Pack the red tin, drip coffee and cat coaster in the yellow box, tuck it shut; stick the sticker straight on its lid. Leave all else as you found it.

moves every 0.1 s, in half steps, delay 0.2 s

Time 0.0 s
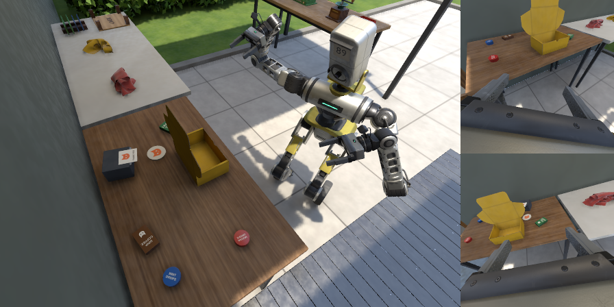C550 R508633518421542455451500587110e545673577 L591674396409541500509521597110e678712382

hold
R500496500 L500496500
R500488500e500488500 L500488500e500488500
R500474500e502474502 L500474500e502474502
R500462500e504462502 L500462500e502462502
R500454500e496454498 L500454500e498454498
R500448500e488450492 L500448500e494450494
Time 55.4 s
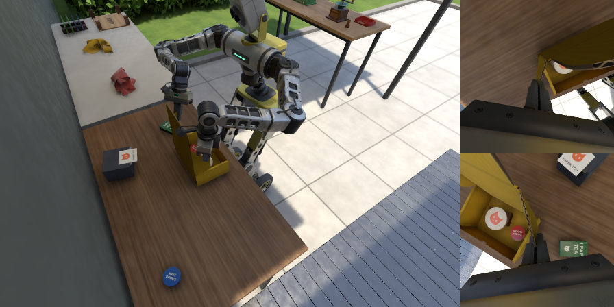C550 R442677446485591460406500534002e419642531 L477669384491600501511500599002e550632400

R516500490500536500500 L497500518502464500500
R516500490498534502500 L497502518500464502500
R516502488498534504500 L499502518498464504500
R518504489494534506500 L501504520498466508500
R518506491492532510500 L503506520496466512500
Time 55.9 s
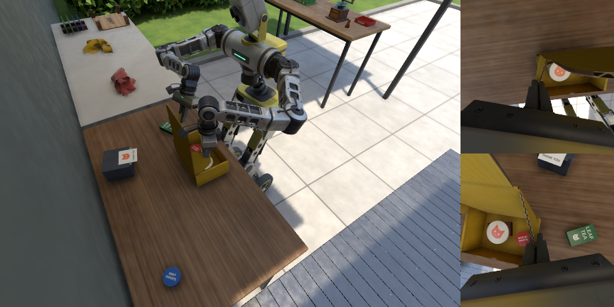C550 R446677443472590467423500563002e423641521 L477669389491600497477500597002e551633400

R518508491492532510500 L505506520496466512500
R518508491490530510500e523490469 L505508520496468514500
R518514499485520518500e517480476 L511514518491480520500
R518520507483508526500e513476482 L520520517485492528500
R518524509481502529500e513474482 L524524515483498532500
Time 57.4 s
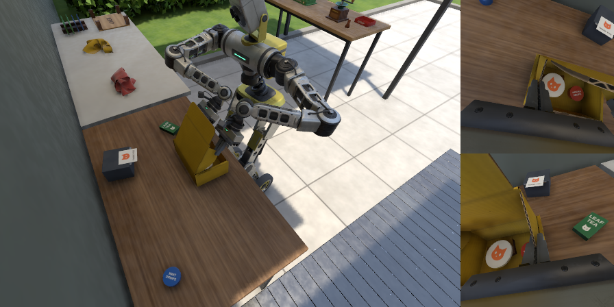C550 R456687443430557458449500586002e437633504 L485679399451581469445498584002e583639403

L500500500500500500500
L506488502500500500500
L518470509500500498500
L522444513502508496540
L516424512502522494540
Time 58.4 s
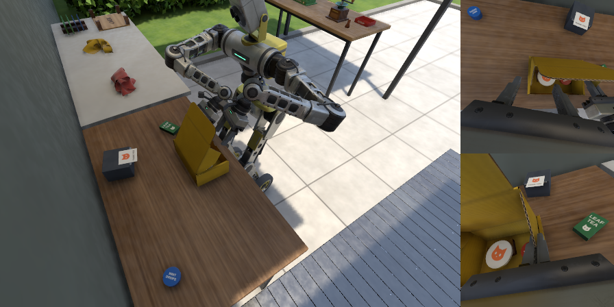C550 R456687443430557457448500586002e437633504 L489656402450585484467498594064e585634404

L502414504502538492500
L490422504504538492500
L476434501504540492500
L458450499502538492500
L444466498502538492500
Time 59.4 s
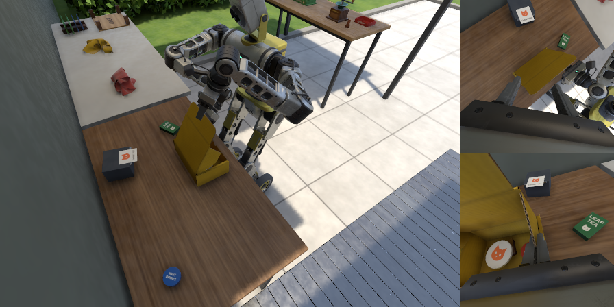C550 R456687443430557457448500586002e437633504 L475628404465591521537492593064e553621400

L473544523504538492500
L473548523504538492500
L473546523502538494500e462502509
L473546521502538494500e460498511
L473544521502538494500e456498515
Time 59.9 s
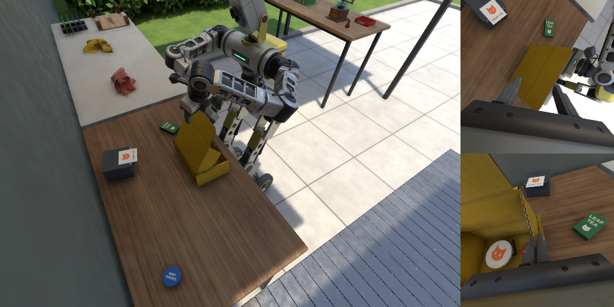C550 R456687443430557457448500586002e437634504 L467639410482592534566486574064e541622402

L485546524504532492500e468500511
L503542526502524494500
L521542525500514498500
L531546523500506500500
L531550519
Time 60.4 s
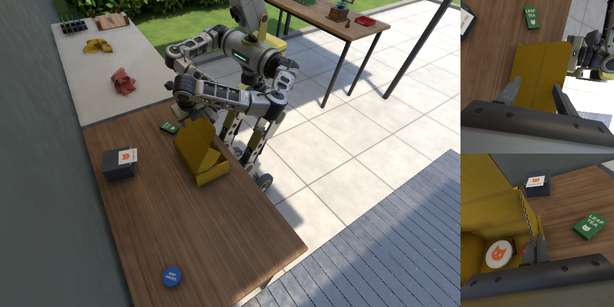C550 R456687443430557457448500586002e437634504 L464651417498592539583480552064e533622405

L524560513
L510566504
R500500500 L496568496
L484562490
L476552485
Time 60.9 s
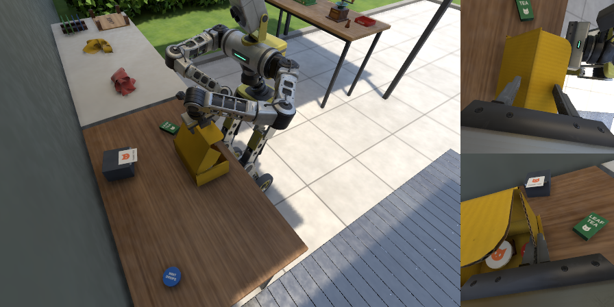C550 R456687443430557457448500586002e437634504 L470665420498592539584480550065e541629402

R500500500500500498512 L478540487
L488524492
hold
L498504498
R510500504e506494494
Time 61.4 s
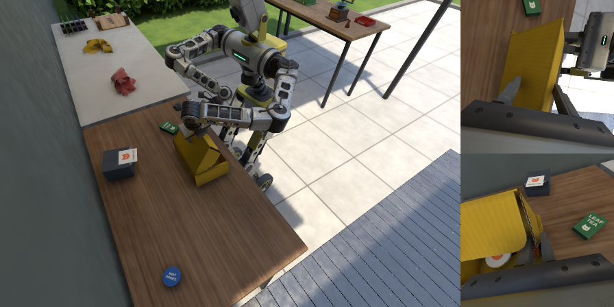C550 R456687443430557458448500586014e437634504 L466674418498592539584480550065e538634402

R530500517e516484484
R529498537502500496500e510468492 Le502496498
R506496560506500488500e488450516
R484496568510500484500e467442537
R472494557510500484500e463452545
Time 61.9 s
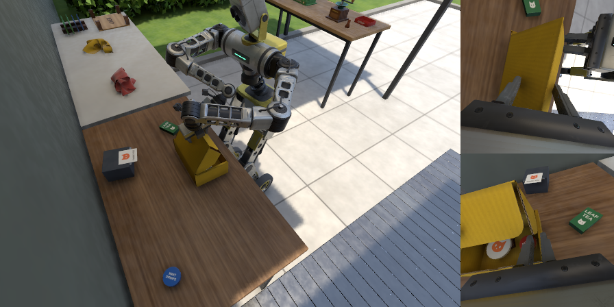C550 R460687449431559458448501586014e438630502 L466674418498592539584480550065e538633402

R477498537506500488500e471478537
Re487492518
R498500502
hold
R500500500
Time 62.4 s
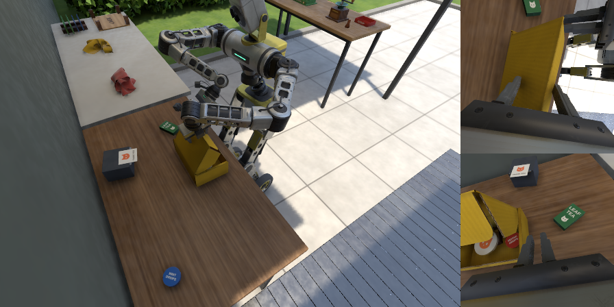C550 R456686459437568461448501585014e431621511 L466674418498592539584480550065e539633402

R492498502502500498540 L502506500496498506500
R478496503504496496540 L510516506487500518500
R458492505506490492540 L516524510483500528500
R440490510510486486518 L518528511481500529500
R430486512512484484500 L518530511481498529500
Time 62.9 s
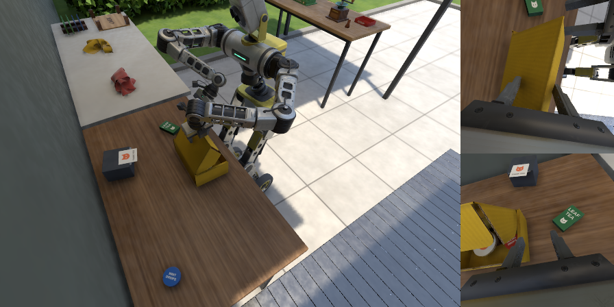C550 R451685460441571461445500584061e427619517 L468676419488594533586493551065e546634400

R428486512512484484500 L516530508483500530500
R438488510510486486500 L514528508485500528500
R454492507506490490500 L512526506485500524500
R472494505504494494500 L510524506487500522500
L508524504487500520500
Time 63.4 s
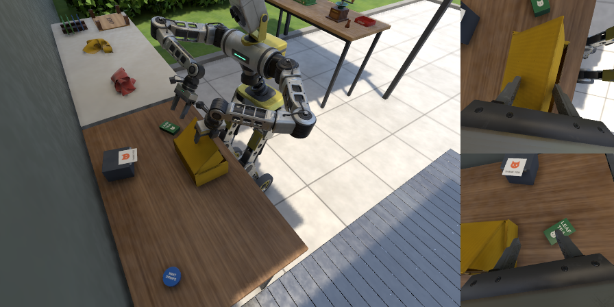C550 R436682463455581462436500576070e418616536 L472683422466592519584521551065e560637399

R496500500 L506524504489500518500
L506524502489500518500
L506522502496500508505
L506516504506500490500
L506512504513500476500
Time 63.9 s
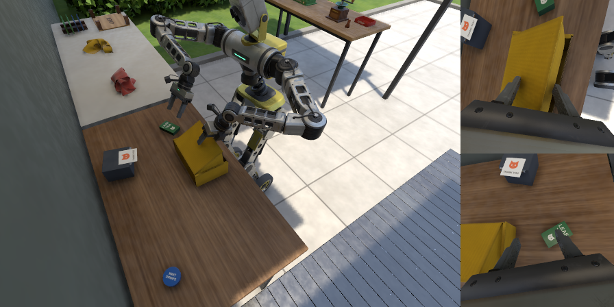C550 R433681463457582462434500575070e417616540 L474688423450586510578540547066e571640401

L506510502517500472500
R500500500 L506510502519500471500
L504512502519500471500
L504512502517500470500
L502512502517500470500
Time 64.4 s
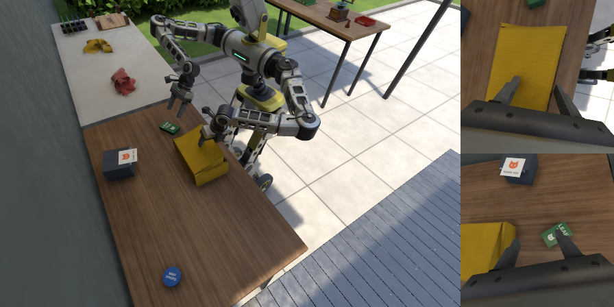C550 R433681463457582462434500575070e417616540 L475691424467592521584518551070e565641400

L502512500517500472500
L500512500515500476500
L500512500511500482500
hold
L500492500
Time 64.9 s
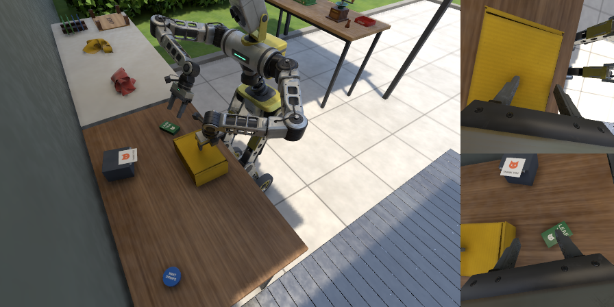C550 R433681463457582462434500575070e417616540 L476694424490593534585491551070e553642400

L500468500
L498450500
L500446500
L500458500
hold
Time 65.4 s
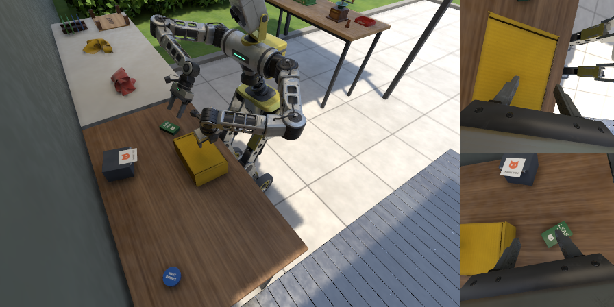C550 R433681463457582462434500575070e417616540 L476687424491593535585489551070e553640400

L500496500
hold
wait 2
Le496520502
Le492540506
Le490550508
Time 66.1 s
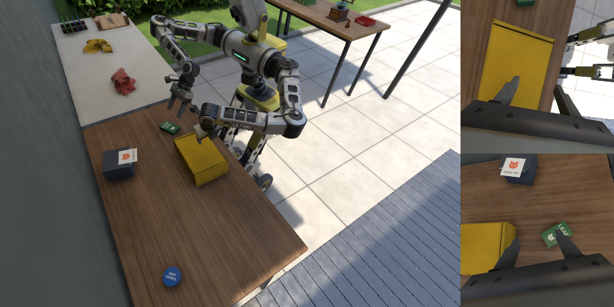C550 R433681463457582462434500575070e417616540 L476683424491593535585489551070e553638400

Le488562512
L500502500e490554512
Le486542512
Le484548516
Le481548517
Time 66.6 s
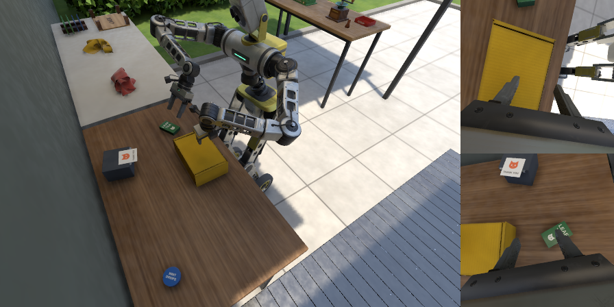C550 R433681463457582462434500575070e417616540 L476683424491593535585489551070e551649402

Le486538516
hold
hold
hold
L478502493494502508470e494492498
